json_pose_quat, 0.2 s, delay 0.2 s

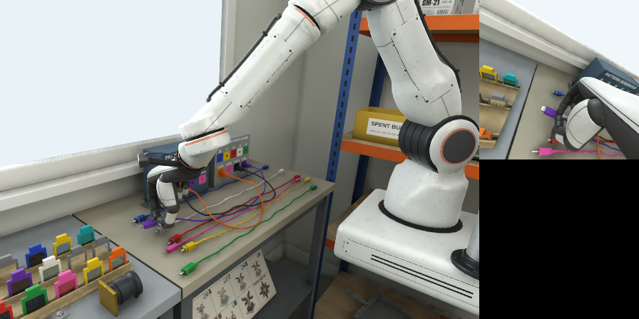R 558 340 35, 4 9 -100, 94 -34 1, 0, tips 25 55 154, 27 76 156, 9 63 90, -14 59 80, -31 59 72. Base. Camera 6 783 427, 56 -77 -30, -79 -60 6
{"arm": {"position": [0.558, 0.340, 0.035], "rotation": [0.023, -0.817, -0.575, -0.041], "gripper": 0.000, "thumb": [0.025, 0.055, 0.154], "index": [0.027, 0.076, 0.156], "middle": [0.009, 0.063, 0.090], "ring": [-0.014, 0.059, 0.080], "little": [-0.031, 0.059, 0.072]}, "base": [0.000, 0.000, 0.000]}

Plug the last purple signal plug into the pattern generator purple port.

{"arm": {"position": [0.553, 0.295, 0.050], "rotation": [0.017, -0.889, -0.456, -0.048], "thumb": [0.025, 0.060, 0.151], "index": [0.027, 0.071, 0.153], "middle": [0.009, 0.064, 0.089], "ring": [-0.015, 0.062, 0.079], "little": [-0.030, 0.059, 0.072]}}
